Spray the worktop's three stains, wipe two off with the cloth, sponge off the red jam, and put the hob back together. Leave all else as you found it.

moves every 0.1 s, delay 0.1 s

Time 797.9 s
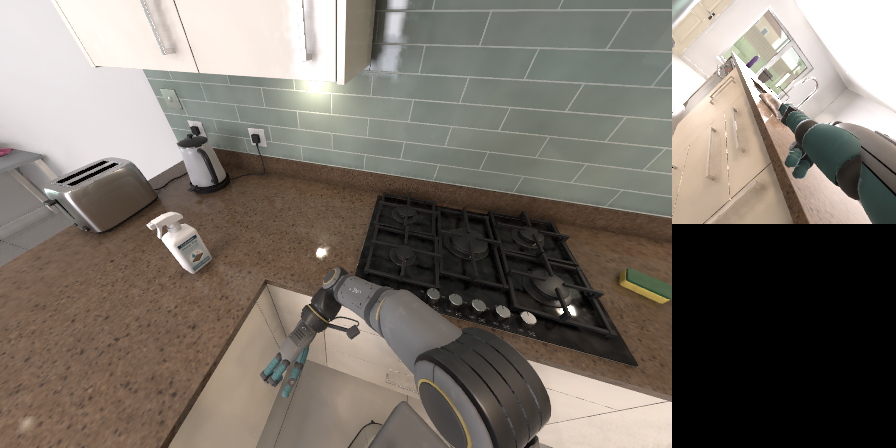C543 R474637280467587464439452437000t554581567i519562586m504565591e532564261 E546543

B488526556
B486530565
B484533572
B483534576
B483534576
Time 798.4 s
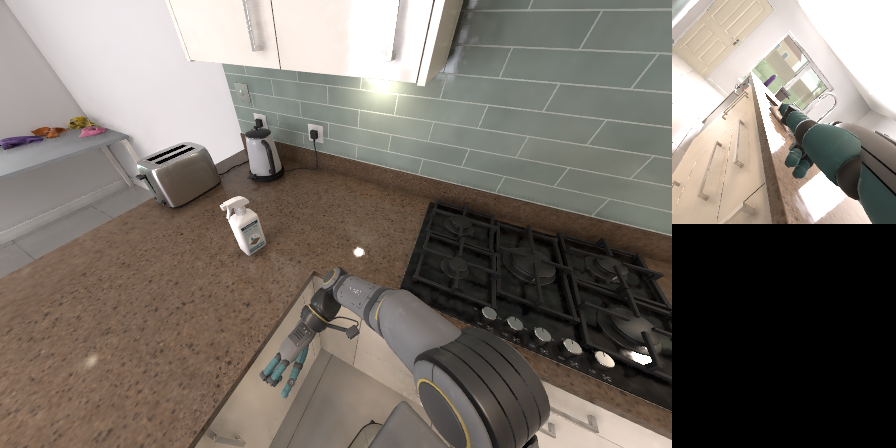C543 R474637280467587464439452437000t554581567i519562586m504565591e531564261 E546543

B484533573
B486530566
B488525557
B491520544
B494514530
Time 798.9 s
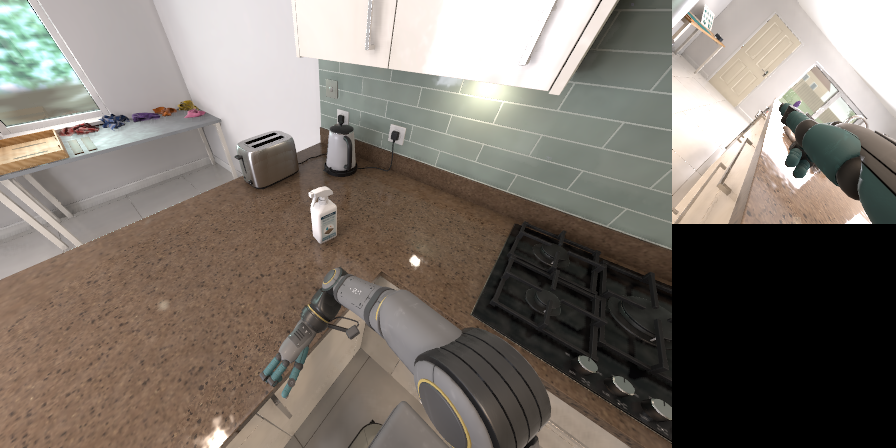C544 R474637280468588464439452437000t554581567i519562586m504565591e535563260 E546543

B497507515
B499508504
B500519499
B501535499
B500548500
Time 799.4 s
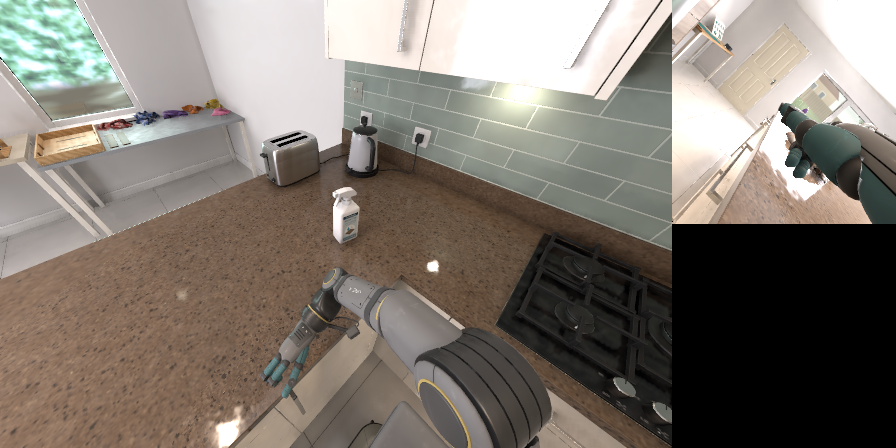C543 R474637281467588464439452437000t554581567i519562586m504565591e534564261 E546543

B500556500
B500559499
B500555499
B500546500
B500532500
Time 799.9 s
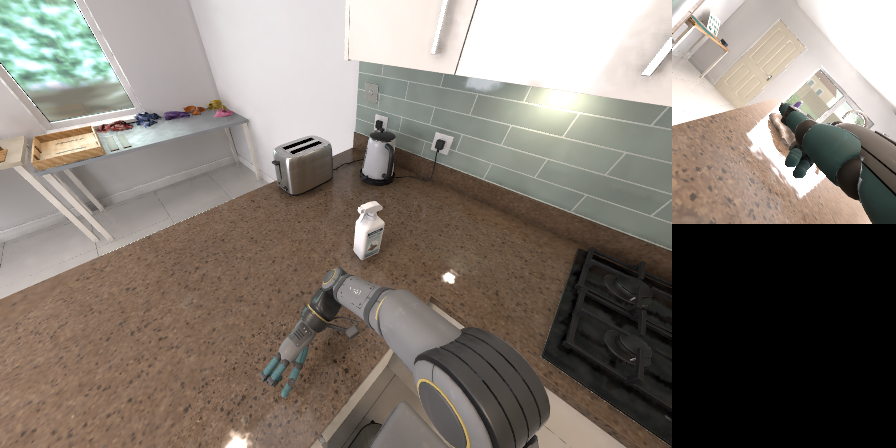C544 R474637280468587464439452437000t554581567i519562586m504565591e535564260 E546543

B500516500
hold
hold
hold
hold
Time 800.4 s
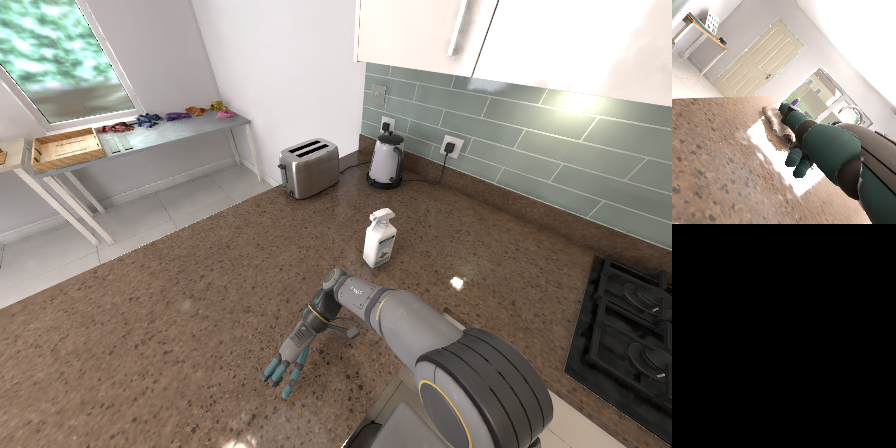C543 R474637280467588464439452437000t554581567i519562586m504565591e535563260 E546543

hold
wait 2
Rt504495504i500502505m500501501
Rt510475516i500508514m500504504
Rt501449531i499519518m500510509
Rt474429533i499523512m499520512
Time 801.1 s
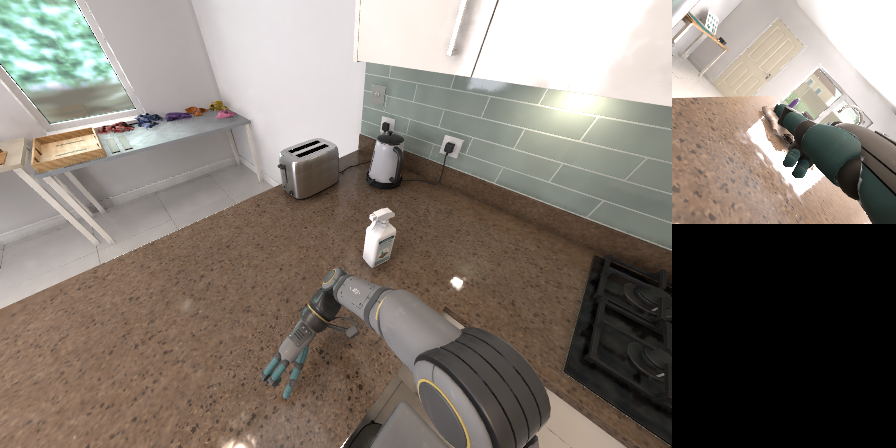C543 R474637280468588464439452437000t558574572i519565593m504566593e535564260 E546543

Rt452433521i499514504m499520509
Rt458455507
Rt474477498i500502499
Rt491490498
Rt496496499
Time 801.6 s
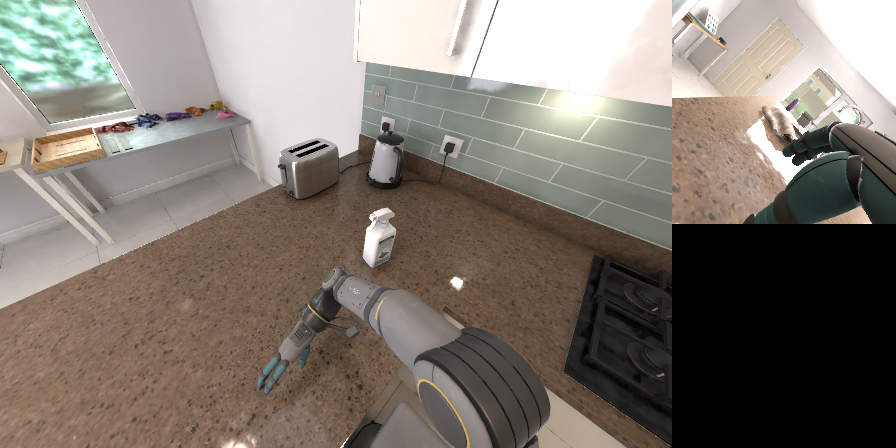C543 R474637280468588464439452437081t517493604i518587604m503589605e535564260 E546543

Ri500501500
Rt499502500i500497501m500497500
R507497504499506502500t500504501i500494501m500494500
R514494510497514504500t500505501i500495501m500499500
R520491515496520506500t500513503i500491502m500497501
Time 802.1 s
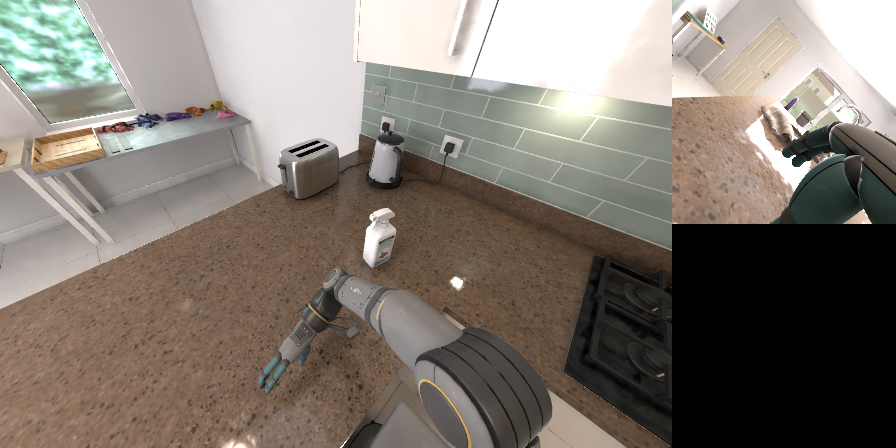C543 R475637281466587464438451439080t513492604i518584605m503585605e535563260 E546543

R524490518495524507500t500503500i500499500m500498500
R524490519494525507500i500501500
R525490519494525508500t500496499
R524490518493525508500
R524490518493525508500
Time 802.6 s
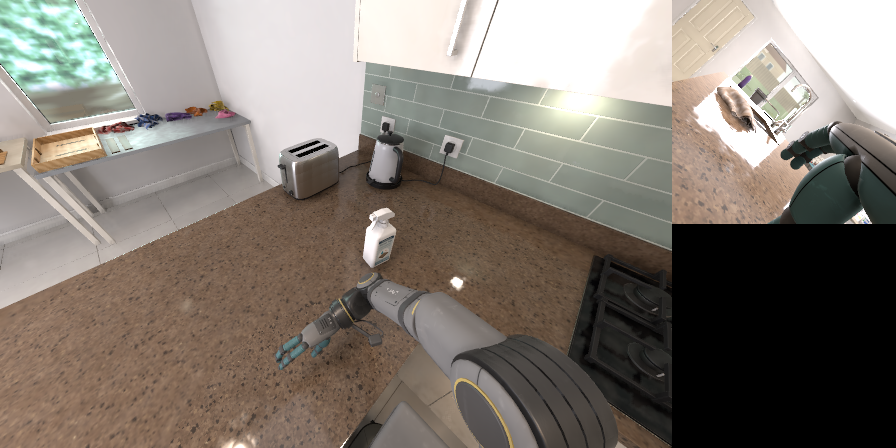C543 R482633288448581472428441464075t513496604i518583605m503583605e542560258 E546543

R524490518493525507500
R524490518492525507500
R524490518492525508500
R524491518491525508500
R524490518491525508500
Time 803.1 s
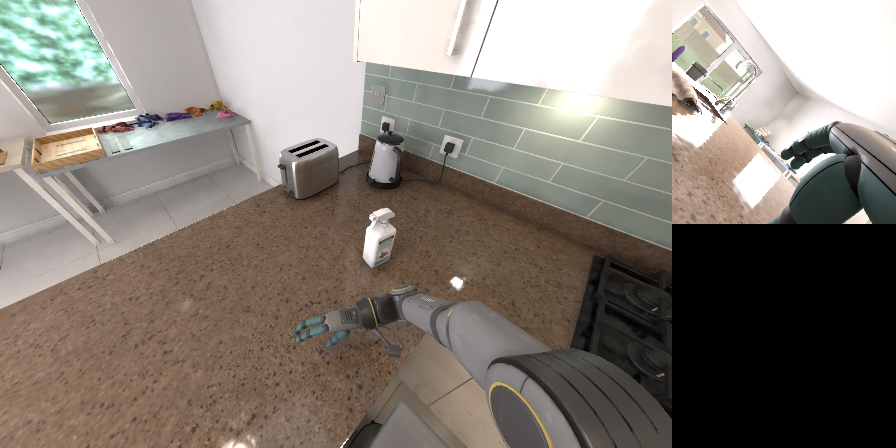C543 R490629295433573484427432495075t513495605i518583605m503583605e548557254 E546543

R523491517491524508500
R523490517490524509500
R523491517490523509500
R523490517490523509500
R523490517490523509500
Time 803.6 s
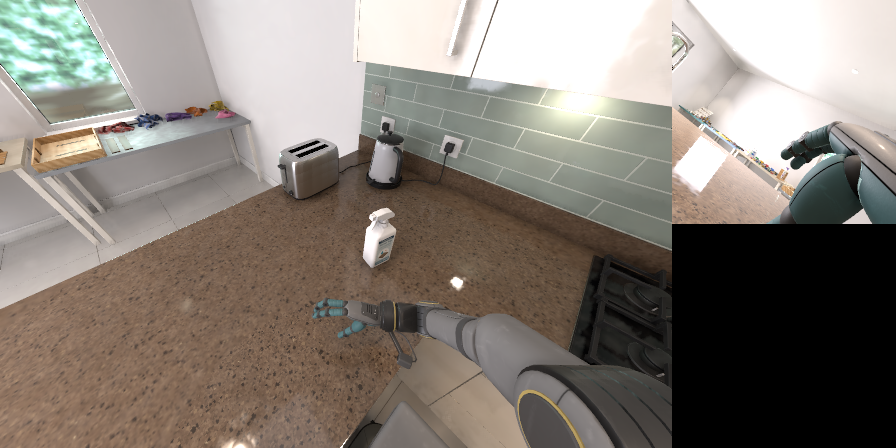C543 R498625303423564498438426526075t513495605i518583605m503583605e552555251 E546543

R522490517489523509500
R522491516489523510500
R522491516489523510500
R522491516489522511500
R522491517488522511500
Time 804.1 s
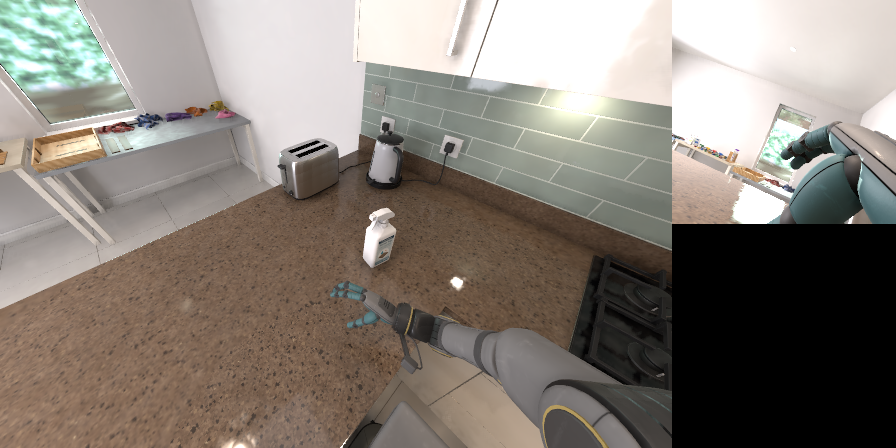C543 R507621310417554515462425555075t513495605i518583605m503583605e554553247 E546543

R522491517488522512500
R522491517488522512500
R522490517488522512500
R521491516488521512500
R521491516488521513500
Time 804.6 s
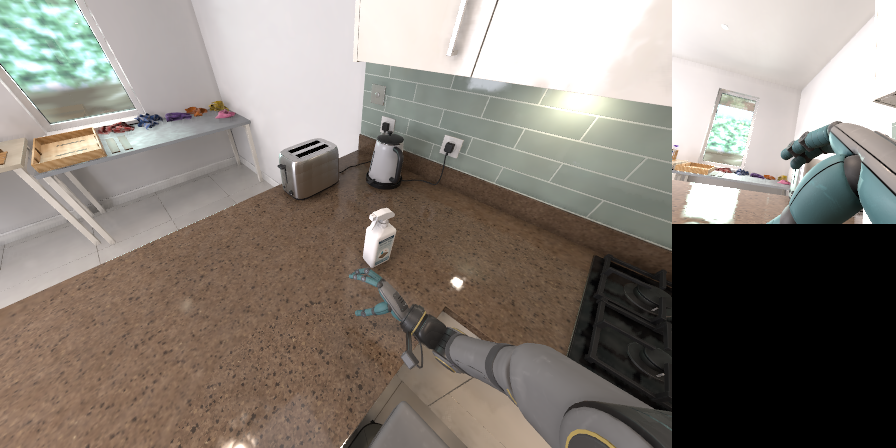C543 R514618317416545530489431572075t513495605i518583605m503583605e554552244 E546543

R521491516488520513500
R521491516488520514500
R521490516488520514500
R521490516489520515500
R520490516489520515500
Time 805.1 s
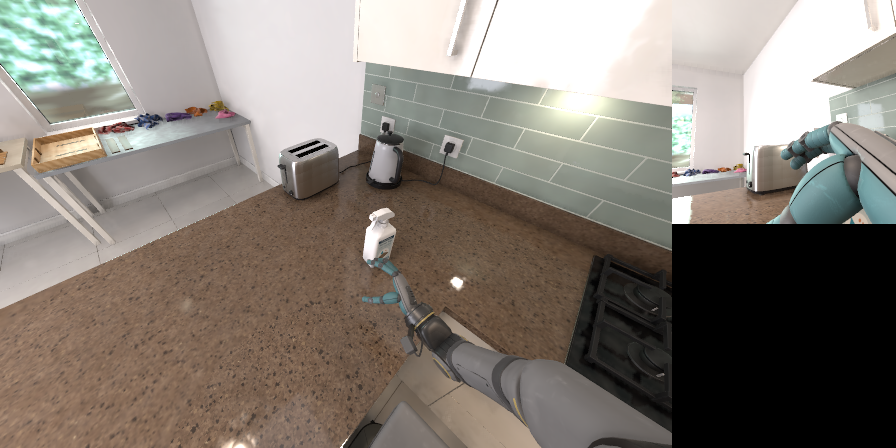C543 R522614324419537545520444581075t513495605i518583605m503583605e553550239 E546543

R520491516489519516500
R520491517488519516500
R520491517488518516500
R521491517489518517500
R520490516489518517500
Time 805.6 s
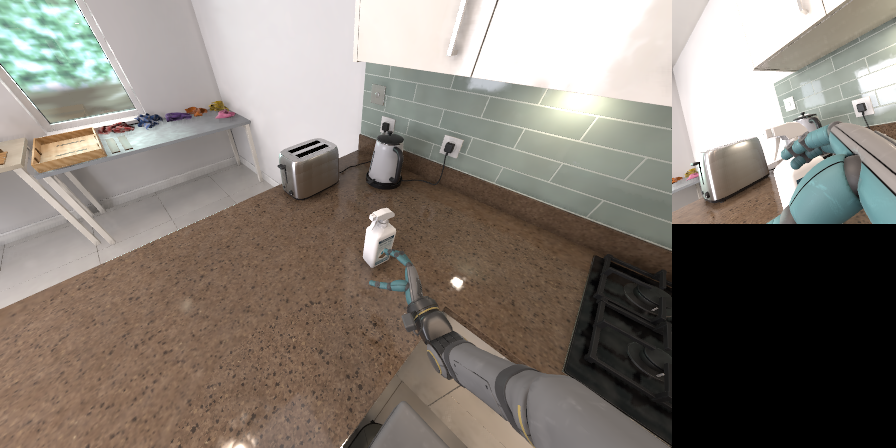C543 R529611331425529560550464579075t513495605i518583605m503583605e552548234 E546543

R520491516489518518500
R520491516489518518500
R520490516490518518500
R520491517490517519500
R519490517491517519500
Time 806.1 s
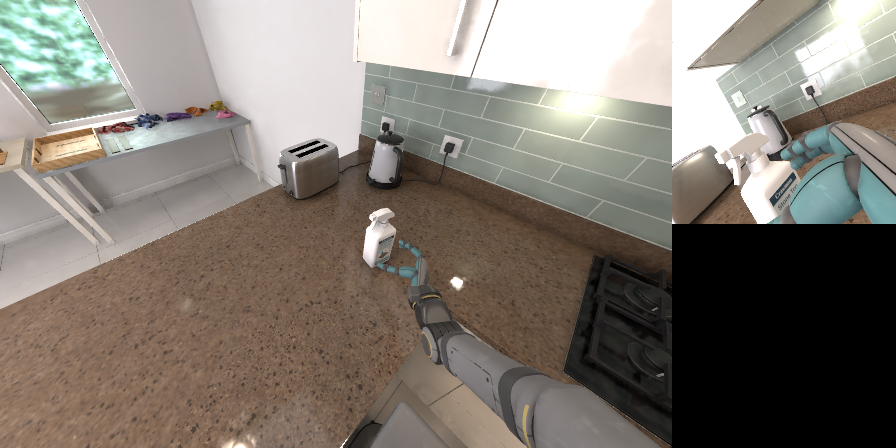C543 R537607338435522573573489568075t513495605i518583605m503583605e551548230 E546543

R519491517491516520500
R519490516491516520500
R519491516492516520500
R515493512494512515500
R509496507496508509500
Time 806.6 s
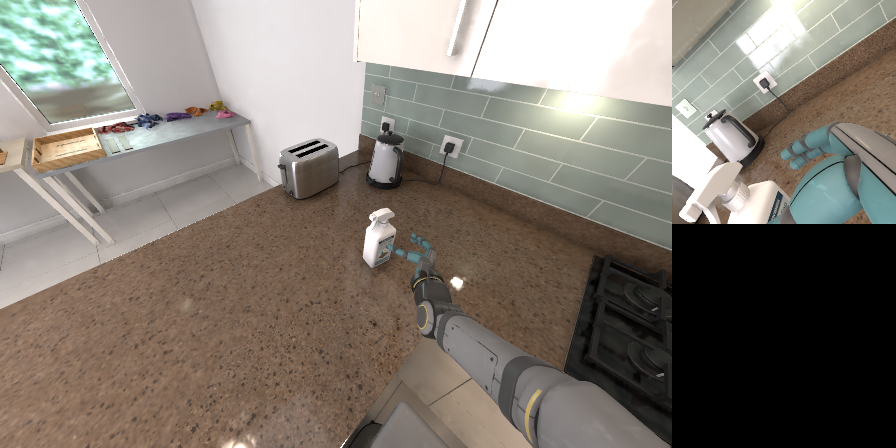C543 R545603345448515584585519549075t513495605i518583605m503583605e550547229 E546543

hold
hold
hold
hold
R494502513
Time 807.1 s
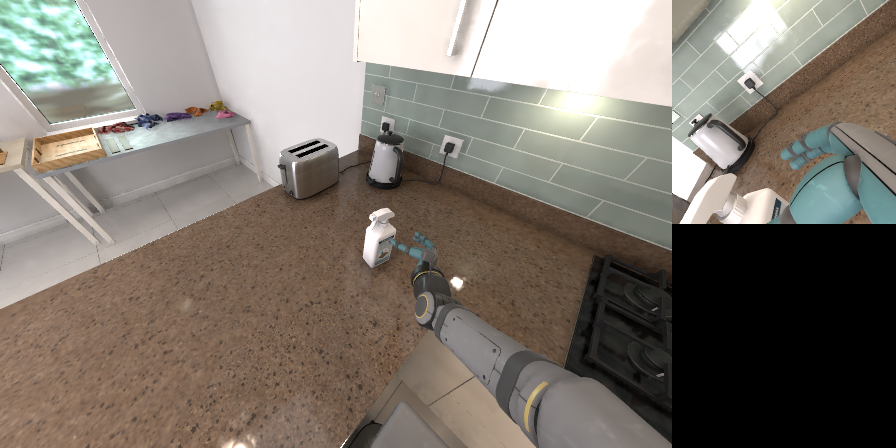C543 R546603346450515585586523546075t513495605i518583605m503583605e550547229 E546543

R487504526500499500500
R481506536
R479507538
R480506535
R482506531
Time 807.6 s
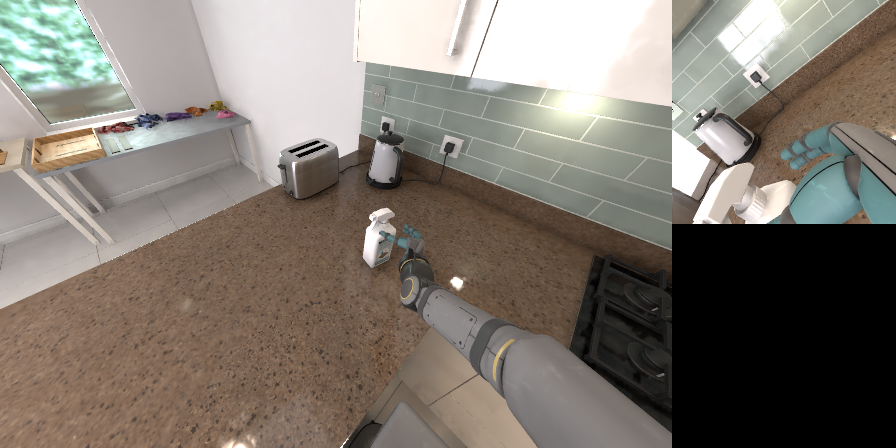C543 R540605356450515585586523546075t513495605i518583605m503583605e550549238 E546543

R483505529e492511527
R485505527
R489503519
hold
R499500504
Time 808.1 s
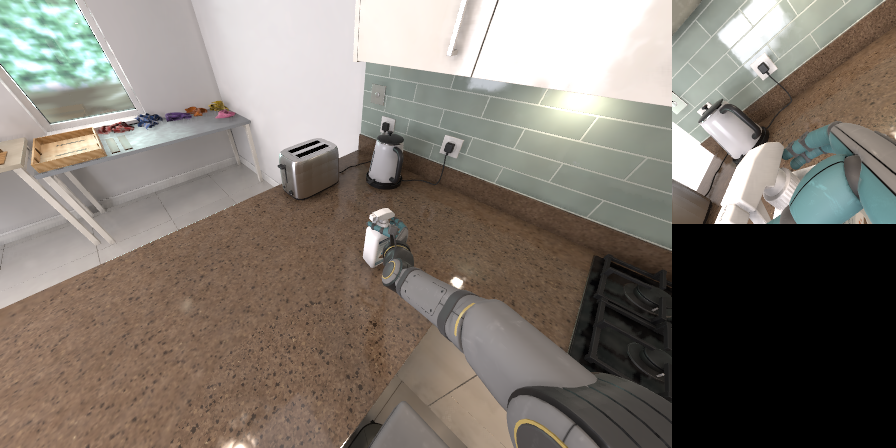C543 R534607366450515585585523546075t513495605i518583605m503583605e548554248 E546543

hold
hold
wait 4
R502500498
hold
hold
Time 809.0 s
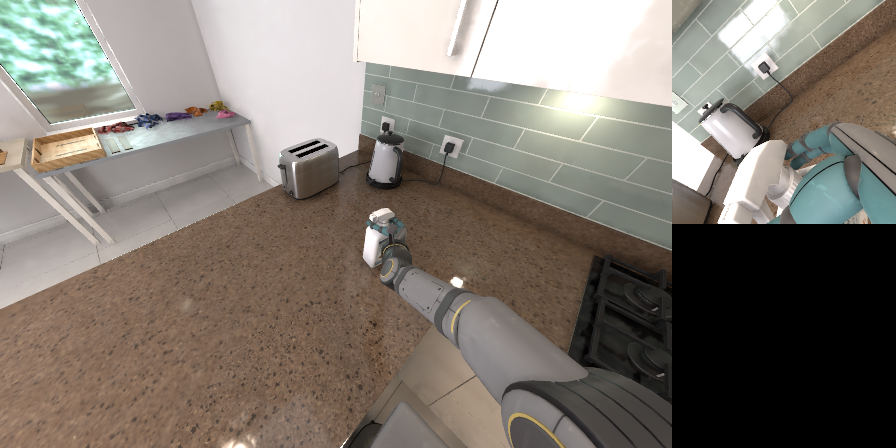C543 R533607367450515585585523546075t513495605i518583605m503583605e548554250 E546543

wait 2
R501500500t500505500i500495500m500494500
R501501501500499500500
Rt500504500i500496500m500495500
Rt500504500i500496500m500495500
Rt500504500i500496500m500495500
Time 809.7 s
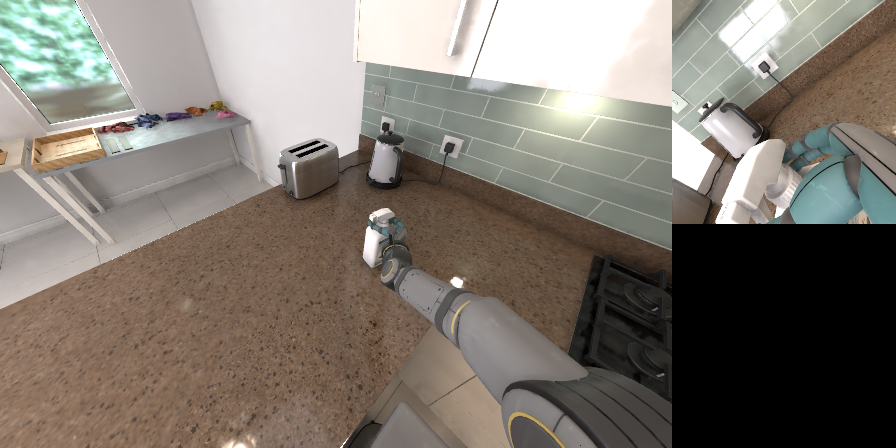C543 R533607367449515585585523547065t513500605i518578605m503577605e548554250 E546543

Rt500504500i500496500m500495500
Rt500504500i500496500m500501500
Rt500504500i500496500m500501500
Rt500504500i500496500
Rt500504500i500501500
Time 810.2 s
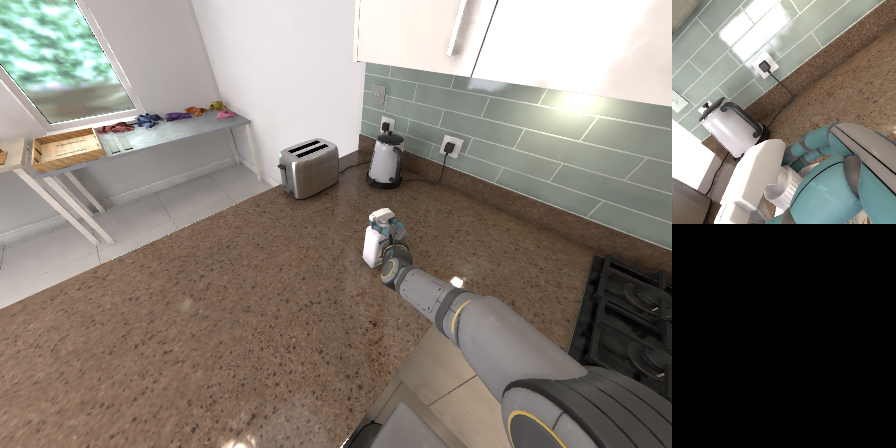C543 R533607367449515585585523547056t513506605i518572605m503576605e548554250 E546543

Rt500504500i500501500
R501498499t499500500i500499500m500499500
R501489499t500504500i500495500m500497500
R501480499t500508500i500492500m500496500
R501471499t501510499i500492500m500496500
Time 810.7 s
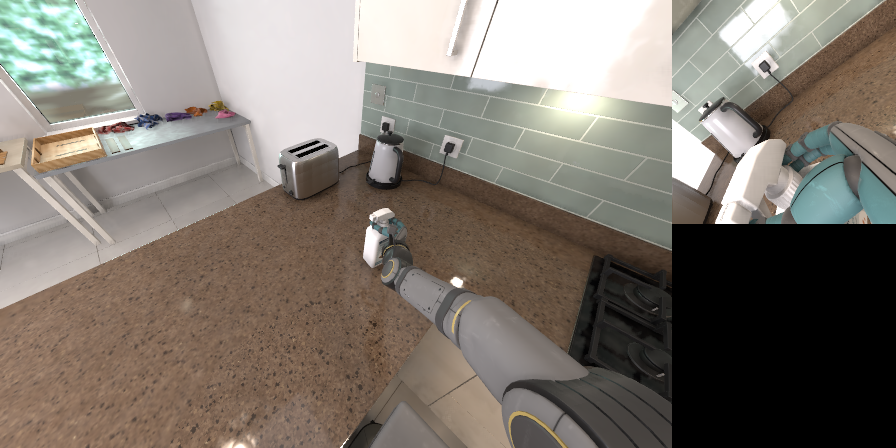C543 R533607367449515585585523547053t513508605i518572605m503576605e548554250 E546543

R501468499t502511499i500493500m500495500
R501475499m500494500
Ri500493499m500493499
Rt502510499
hold
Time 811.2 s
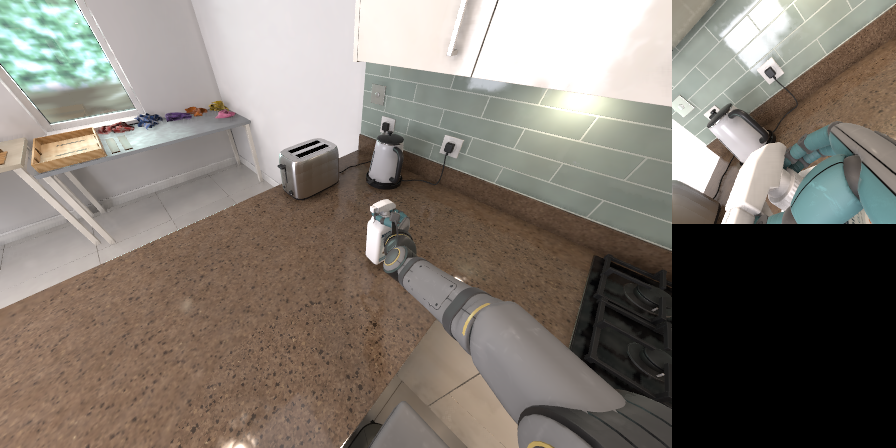C543 R533598367449515585585523547048t512510605i517568605m503574605e548552245 E546543

hold
hold
hold
hold
hold
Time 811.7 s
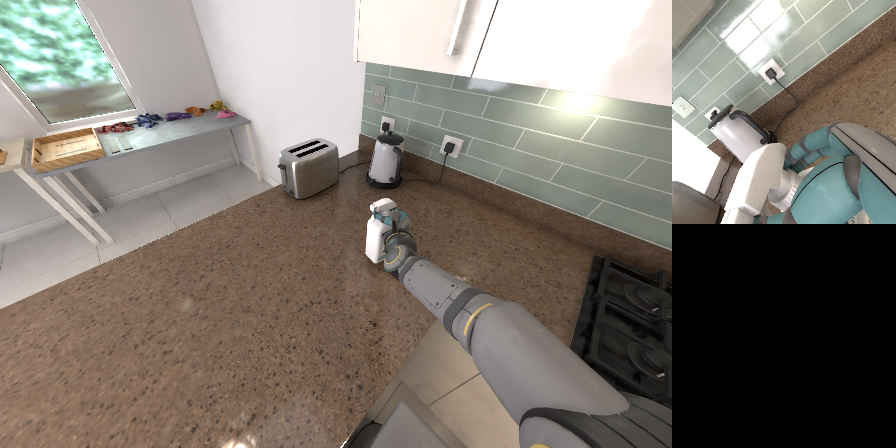C543 R533597367449515585585523547048t512510605i517568605m503574605e548552245 E546543

R501486499
R501474499
R501459499
R501452499
R501451499
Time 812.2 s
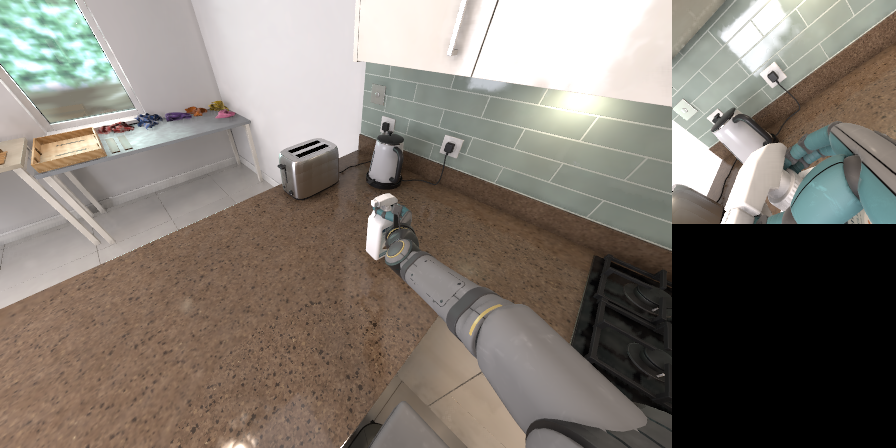C543 R533592367449516585585523547048t512510605i517568605m503574605e548551243 E546543

R501457499
R500471499
R500483499
hold
hold
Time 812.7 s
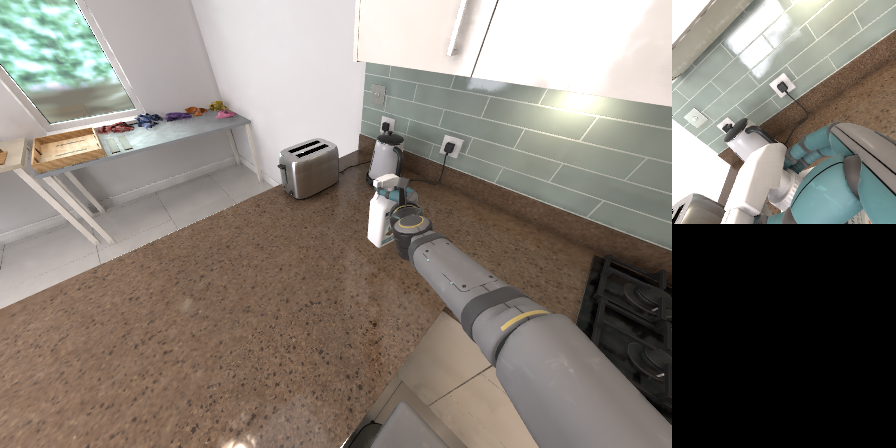C543 R533578367449515585585523547048t512510605i517568605m503574605e547550239 E546543

hold
hold
hold
hold
E499500
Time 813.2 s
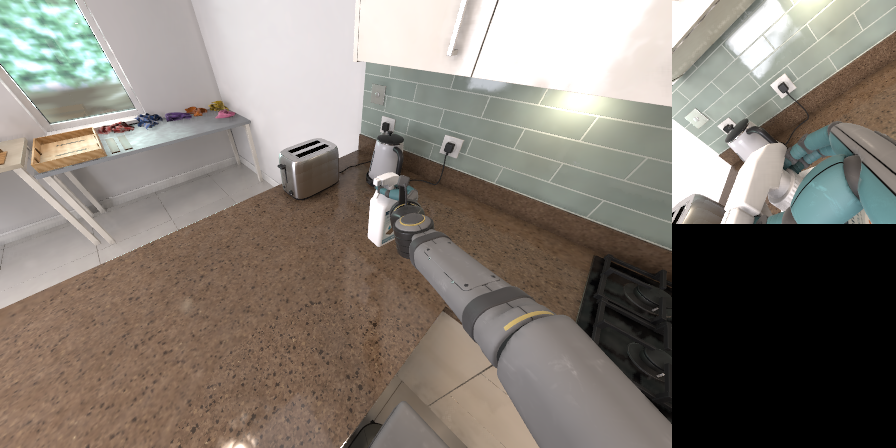C543 R533577367449515585585523547048t512510605i517567605m503574605e547550239 E546543

E487500
E465500
E435500
E404500
E375500
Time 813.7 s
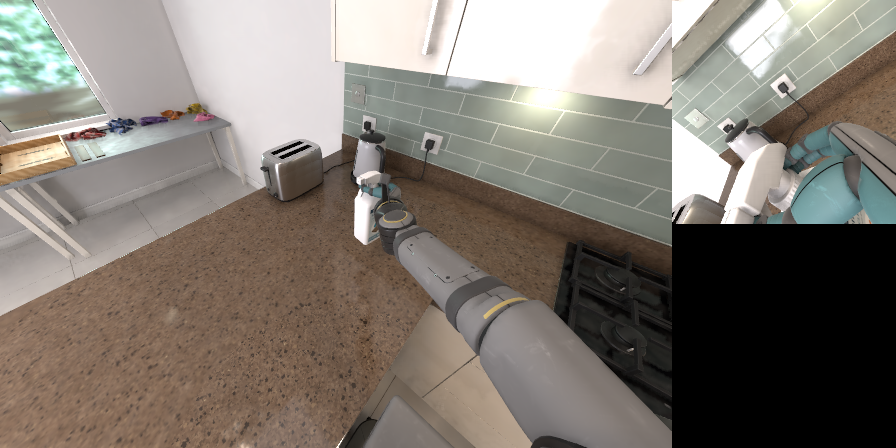C543 R518577370440515578579523556048t512510605i517567605m503574605e546550244 E540543

E353500
E337500
E330500
E330500
E338500
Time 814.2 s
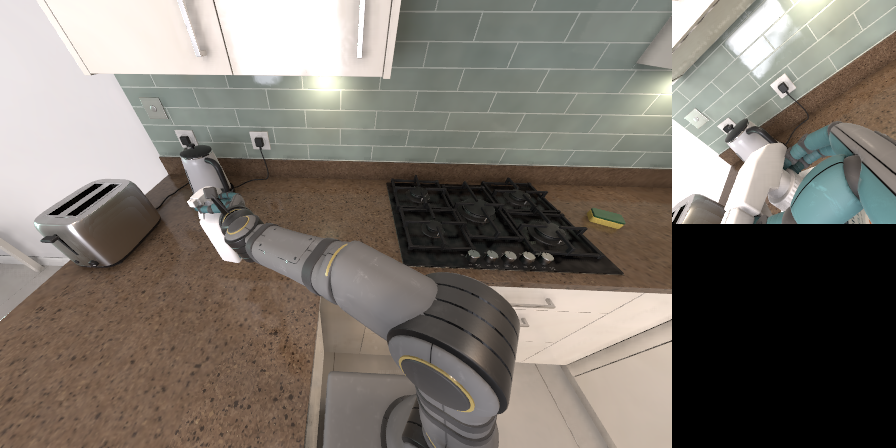C543 R417577343403515517520523595048t512510605i517567605m503574605e523550269 E497543

E353500
Rt502511499i501496500 E376500
E405500
E438500
hold
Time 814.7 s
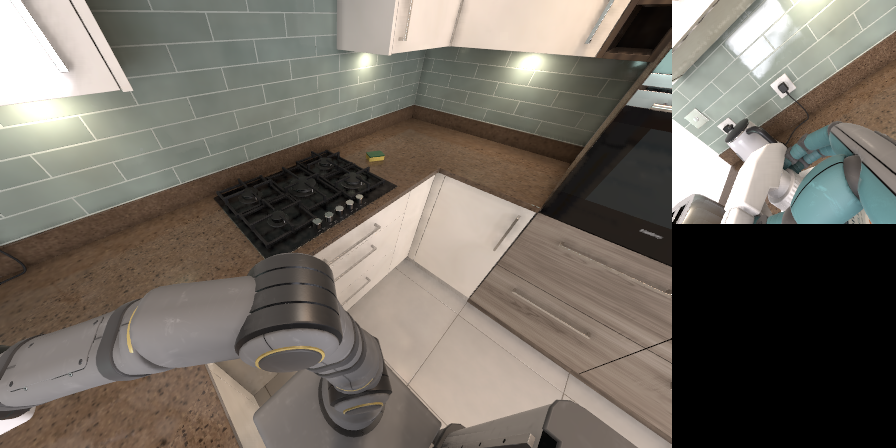C543 R361577255417515447451523584048t512510605i517568605m503574605e489550273 E455543

hold
hold
hold
hold
hold
